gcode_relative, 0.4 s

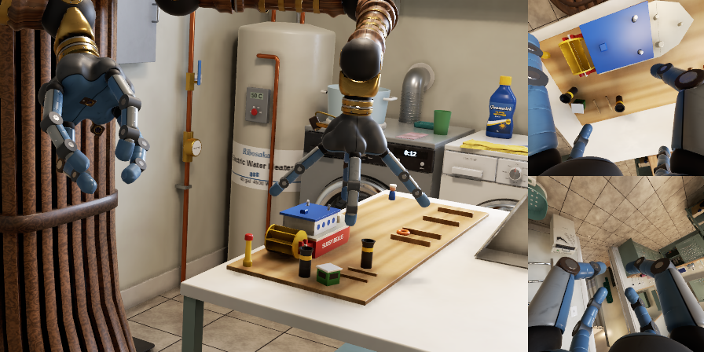R 566 -543 278, 63 -39 -67, 74 3 68, 56, tips 0 -38 179, 38 0 179, 0 38 179, -38 0 179. L 660 51 126, -1 1 -100, -46 89 1, 158, tips 0 91 179, 146 0 158, 0 -86 179, -146 0 158. Base. Camera 1259 -1305 498, -49 84 -22, 86 52 6

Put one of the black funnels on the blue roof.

T1 G91 G1 X0.0 Y0.0 Z0.0 A0.0 B0.0 C0.0 S56.3
T2 G91 G1 X42.2 Y-3.8 Z-28.6 A-0.1 B-0.1 C11.7 S129.1
T2 M100 (thumb) 0.0 -10.7 0.0
T2 M100 (middle) 0.0 14.4 -0.1
